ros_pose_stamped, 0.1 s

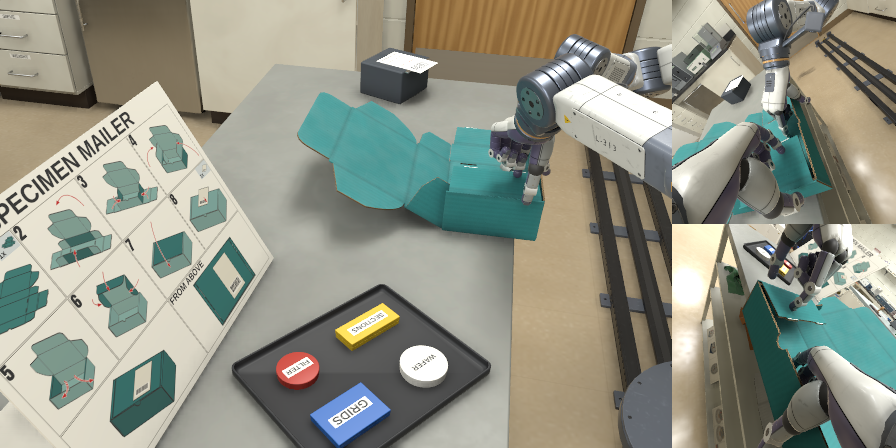R 523 -1 792, 3 3 -100, 65 76 4, 73, tips 15 -16 120, 15 101 125, 6 44 75, -10 40 66, -21 39 60. L 526 145 870, 1 -1 -100, -25 97 -1, 38, tips 15 -11 125, 16 -84 125, 6 -43 74, -10 -40 66, -21 -39 60. Base. Camera 564 1031 1374, 23 -79 -57, -96 -28 0
right_pose: {position: {x: 0.5230, y: -0.0009, z: 0.7921}, orientation: {x: 0.348, y: 0.937, z: 0.019, w: 0.009}}
right_gripper: {position: 0.0730}
right_thumb: {thumb_x: 0.0148, thumb_y: -0.0159, thumb_z: 0.1198}
right_index: {index_x: 0.0152, index_y: 0.1005, index_z: 0.1248}
right_middle: {middle_x: 0.0062, middle_y: 0.0435, middle_z: 0.0746}
right_ring: {ring_x: -0.0100, ring_y: 0.0398, ring_z: 0.0662}
right_little: {little_x: -0.0215, little_y: 0.0392, little_z: 0.0598}
left_pose: {position: {x: 0.5261, y: 0.1453, z: 0.8699}, orientation: {x: -0.126, y: 0.992, z: -0.006, w: 0.002}}
left_gripper: {position: 0.0377}
left_thumb: {thumb_x: 0.0150, thumb_y: -0.0110, thumb_z: 0.1246}
left_index: {index_x: 0.0155, index_y: -0.0840, index_z: 0.1252}
left_middle: {middle_x: 0.0062, middle_y: -0.0435, middle_z: 0.0742}
left_ring: {ring_x: -0.0098, ring_y: -0.0401, ring_z: 0.0662}
left_little: {little_x: -0.0212, little_y: -0.0389, little_z: 0.0597}
base: {forward: 0.0000, left: 0.0000, turn_left: 0.000}

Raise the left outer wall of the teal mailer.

right_pose: {position: {x: 0.5216, y: -0.0019, z: 0.7821}, orientation: {x: 0.348, y: 0.938, z: 0.000, w: 0.000}}
right_gripper: {position: 0.0580}
right_thumb: {thumb_x: 0.0144, thumb_y: -0.0158, thumb_z: 0.1198}
right_index: {index_x: 0.0182, index_y: 0.0916, index_z: 0.1268}
right_middle: {middle_x: 0.0063, middle_y: 0.0434, middle_z: 0.0749}
right_ring: {ring_x: -0.0102, ring_y: 0.0399, ring_z: 0.0660}
right_little: {little_x: -0.0212, little_y: 0.0384, little_z: 0.0601}
left_pose: {position: {x: 0.5281, y: 0.1464, z: 0.8641}, orientation: {x: -0.130, y: 0.991, z: -0.001, w: 0.001}}
left_gripper: {position: 0.0386}
left_thumb: {thumb_x: 0.0149, thumb_y: -0.0111, thumb_z: 0.1246}
left_index: {index_x: 0.0144, index_y: -0.0859, index_z: 0.1251}
left_middle: {middle_x: 0.0062, middle_y: -0.0435, middle_z: 0.0743}
left_little: {little_x: -0.0210, little_y: -0.0389, little_z: 0.0598}
